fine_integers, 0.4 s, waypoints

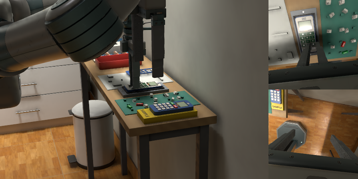R 417 -363 254, 0 0 -100, 0 -100 0, 128. L 529 116 37, 0 0 -100, 0 -100 0, 21. Camera 92 -1325 555, 27 90 -34, 95 -30 -3
41684,-36291,25439,-31399,8,36,12800,52930,11627,3726,31399,-53,-12,2052

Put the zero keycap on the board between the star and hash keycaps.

41678,-36287,25443,-31397,43,33,12800,56727,6524,3719,31343,-1970,-35,2052
